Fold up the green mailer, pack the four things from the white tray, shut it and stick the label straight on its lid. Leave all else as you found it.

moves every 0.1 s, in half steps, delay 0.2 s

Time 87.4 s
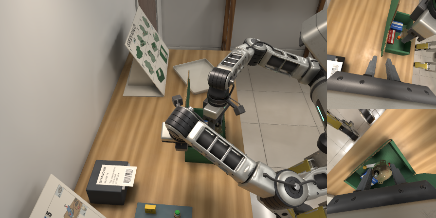C540 R538686434500600500443500418050e576642494 L509665406507585552599501486026e564652353

R501562501e494524508
R500542500e496514501
R500526500500500500510e499508501
R500514500500500500508
hold
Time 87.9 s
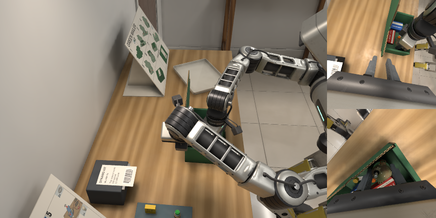C540 R538703433500600500443500418055e575649495 L509665406507585552599501486026e564652353

hold
hold
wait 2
R501472501
R503444500
R503420500
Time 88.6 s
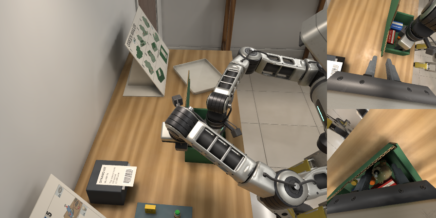C540 R538702433500600500443500418058e575648495 L509665406507585552599501486026e564652353

R506410503499502499496
R515402527493518493500
R523406558489534488493
R518428591486540486500
R511452612485538487497
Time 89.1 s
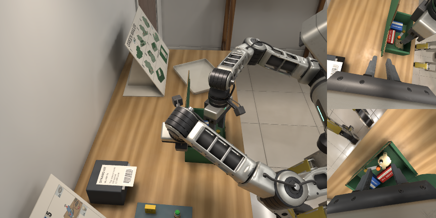C540 R541679439504600495433499425049e578638500 L509665406507585552599501486026e564652353

R503468625485538487500
R502472629485536487495e543506597
R493472623485538487500
R482470614483540488494
R466470600478546491500
